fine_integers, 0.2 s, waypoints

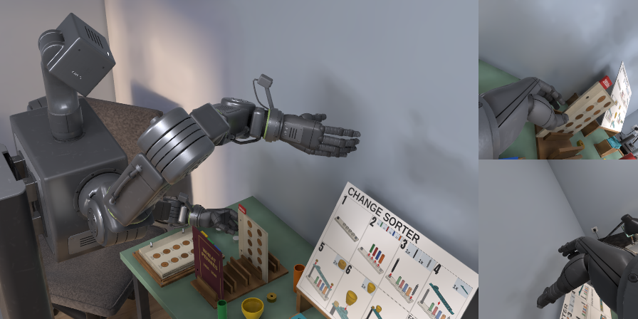R 509 -284 1395, 96 9 -27, 11 -99 5, 81, tips 13 -10 103, 18 89 104, 3 90 105, -11 90 102, -24 88 86. L 499 147 837, 12 -99 -7, -99 -12 0, 15, tips 12 -25 104, 20 -53 105, 5 -53 105, -8 -34 55, -18 -32 50. Base. Camera -261 -1368 2208, 38 74 -56, 89 -46 -2
50854,-28421,139455,-24806,-1758,-18776,8060,1253,-1036,10329,1775,8898,10427,330,8962,10528,-1055,8989,10218,-2364,8785,8576,49877,14713,83688,13492,-11951,12573,1534,1249,-2531,10418,1974,-5326,10523,487,-5322,10470,-791,-3371,5548,-1762,-3233,4993,0,0,0

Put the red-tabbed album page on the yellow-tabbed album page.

50864,-28415,139452,-24808,-1768,-18781,8060,1252,-1034,10330,1776,8898,10428,330,8961,10529,-1056,8989,10218,-2364,8785,8576,50044,13612,83614,13499,-11944,12572,1550,1250,-2622,10419,1972,-5252,10522,484,-5274,10475,-792,-3373,5550,-1744,-3235,5004,-14,7,0
